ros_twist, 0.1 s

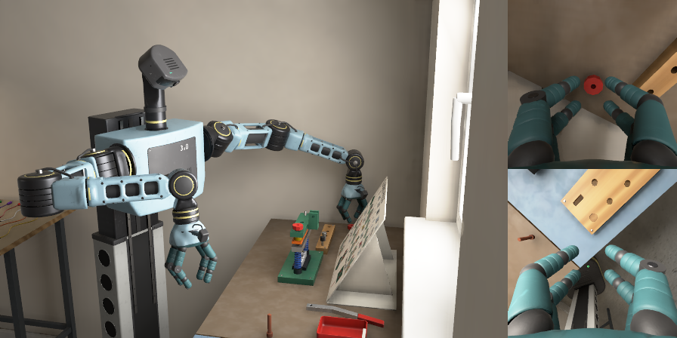R 443 -276 991, 16 -6 -98, -34 -94 1, 31, tips 19 -24 131, 19 24 131, -19 24 131, -19 -24 131. L 347 686 832, 0 0 -100, -56 -83 0, 29, tips 18 23 131, 19 -23 131, -19 -23 131, -19 23 131. Base. Camera 1299 -1157 1581, -59 77 -26, 80 60 -2

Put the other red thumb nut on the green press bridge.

right_twist: {linear: {x: 0.000, y: 0.000, z: 0.000}, angular: {x: 0.00, y: 0.00, z: 0.00}}
right_gripper: {position: 0.032}
right_thumb: {thumb_x: 0.000, thumb_y: 0.000, thumb_z: 0.000}
right_index: {index_x: 0.000, index_y: 0.000, index_z: 0.000}
right_middle: {middle_x: 0.000, middle_y: 0.000, middle_z: 0.000}
right_ring: {ring_x: 0.000, ring_y: 0.000, ring_z: 0.000}
left_twist: {linear: {x: -0.012, y: 0.005, z: -0.108}, angular: {x: -0.03, y: 0.01, z: -0.17}}
left_gripper: {position: 0.028}
left_thumb: {thumb_x: -0.001, thumb_y: -0.018, thumb_z: 0.000}
left_index: {index_x: 0.000, index_y: 0.028, index_z: -0.002}
left_middle: {middle_x: 0.000, middle_y: 0.000, middle_z: 0.000}
left_ring: {ring_x: 0.000, ring_y: -0.035, ring_z: 0.006}
cmd_vel: {linear: {x: 0.000, y: 0.000}, angular: {z: 0.00}}
